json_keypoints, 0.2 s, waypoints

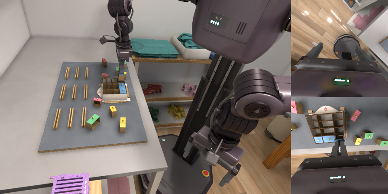R 250 -368 113, 1 1 -100, -56 -83 -1, 6. L 407 177 111, 0 0 -100, 0 -100 0, 110. Base. Camera 771 192 564, -63 -47 -62, -67 73 14
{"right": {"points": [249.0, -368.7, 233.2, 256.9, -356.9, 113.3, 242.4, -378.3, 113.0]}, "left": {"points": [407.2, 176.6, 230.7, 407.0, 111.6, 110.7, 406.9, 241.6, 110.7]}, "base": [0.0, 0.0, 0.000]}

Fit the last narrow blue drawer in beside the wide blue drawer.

{"right": {"points": [247.3, -370.2, 230.4, 254.9, -359.8, 110.6, 243.8, -376.5, 110.2]}, "left": {"points": [406.3, 176.5, 231.0, 406.2, 111.4, 111.1, 406.1, 241.4, 110.9]}, "base": [0.1, 0.2, 0.001]}
